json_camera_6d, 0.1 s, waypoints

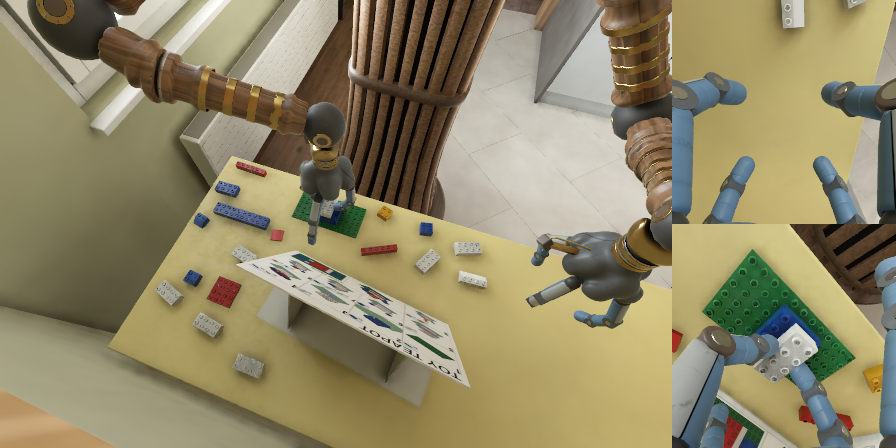R -20 -57 851, 1 46 89, 94 31 -17, 24, tips 0 -21 178, 118 0 177, 0 23 178, -115 0 177. L 464 130 661, 1 45 89, -42 -81 41, 106, tips 0 63 179, 63 0 179, 0 -63 179, -63 0 179. Base. Camera 1493, 0 -46 -89
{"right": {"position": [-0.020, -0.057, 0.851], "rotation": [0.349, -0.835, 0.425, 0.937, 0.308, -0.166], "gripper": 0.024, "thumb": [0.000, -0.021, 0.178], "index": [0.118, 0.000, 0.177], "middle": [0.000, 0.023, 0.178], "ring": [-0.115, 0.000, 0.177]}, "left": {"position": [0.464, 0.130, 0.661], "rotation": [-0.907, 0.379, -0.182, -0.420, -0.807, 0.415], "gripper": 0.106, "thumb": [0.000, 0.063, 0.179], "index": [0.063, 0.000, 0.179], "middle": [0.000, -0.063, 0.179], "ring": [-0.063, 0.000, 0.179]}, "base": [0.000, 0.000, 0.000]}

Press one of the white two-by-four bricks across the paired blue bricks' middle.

{"right": {"position": [-0.019, -0.057, 0.851], "rotation": [0.350, -0.835, 0.425, 0.937, 0.308, -0.166], "gripper": 0.010, "thumb": [0.000, 0.006, 0.159], "index": [0.118, 0.000, 0.177], "middle": [0.000, -0.017, 0.149], "ring": [-0.116, 0.000, 0.177]}, "left": {"position": [0.464, 0.130, 0.660], "rotation": [-0.907, 0.379, -0.182, -0.420, -0.807, 0.415], "gripper": 0.105, "thumb": [0.000, 0.063, 0.179], "index": [0.063, 0.000, 0.179], "middle": [0.000, -0.063, 0.179], "ring": [-0.063, 0.000, 0.179]}, "base": [0.001, 0.000, 0.000]}
